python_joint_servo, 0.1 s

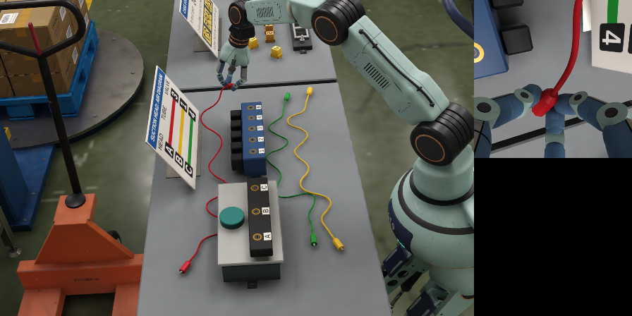R joints 57 44 65 19 56 -15, 400 -547 135, 25 -9 -96, 62 -75 23, 9, tips 0 -20 150, 6 6 145, -7 6 146. Torso joints 271. Base. Camera 642 1076 1266, -11 -74 -66, -98 21 -7
arm.servo_j([0.989, 0.763, 1.130, 0.331, 0.970, -0.266])
arm.gripper.move(0.009)
arm.move_thumb(0.000, -0.020, 0.150)
arm.move_index(0.006, 0.006, 0.145)
arm.move_middle(-0.007, 0.006, 0.146)
torso.move(0.271)
base.move(0.000, 0.000, 0.000)

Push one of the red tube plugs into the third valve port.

arm.servo_j([1.022, 0.692, 1.279, 0.516, 0.891, -0.313])
arm.gripper.move(0.000)
arm.move_thumb(0.000, 0.004, 0.138)
arm.move_index(-0.001, -0.009, 0.138)
arm.move_middle(0.000, -0.009, 0.138)
